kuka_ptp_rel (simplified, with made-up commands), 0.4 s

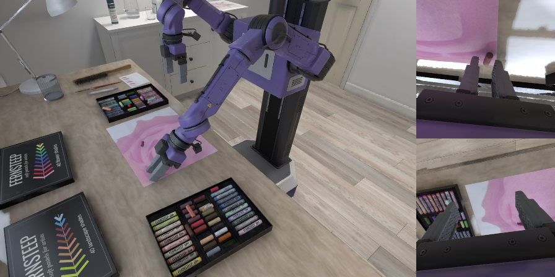R joints 132 22 65 90 96 102 -154, 485 -59 175, 0 0 -100, 0 100 0, 94. L joints 126 -7 -8 77 71 -19 -63, 731 214 22, 65 -15 -74, 22 98 0, 24. Torso joints 566. Camera 882 729 581, -44 -63 -64, -82 57 0

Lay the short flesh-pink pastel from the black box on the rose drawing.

L: PTP_REL {A1 0.06, A2 0.18, A3 0.13, A4 0.15, A5 0.00, A6 0.13, A7 -0.26}
L: GRIP(8.3)
